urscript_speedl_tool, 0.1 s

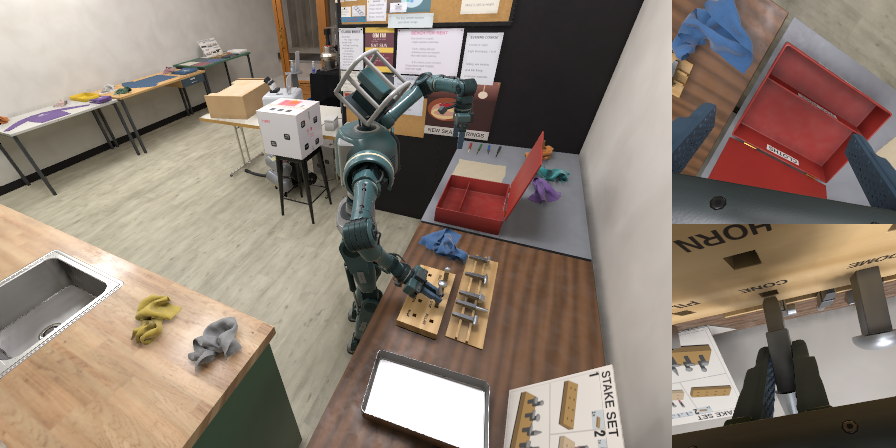R 300 916 745, 80 42 -43, 47 1 88, 16. L 472 577 1290, 0 100 0, 14 0 99, 110. Base. Camera 1005, -4 61 79, 100 7 0

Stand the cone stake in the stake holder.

speedl(in_tool([0.016, 0.000, 0.009, 0.00, 0.00, 0.00]), a=5) # right
rq_move(255) # right
speedl(in_tool([0.000, 0.000, 0.000, 0.00, 0.00, 0.00]), a=5) # left
rq_move(0) # left
set_base([0.000, 0.000, 0.00])
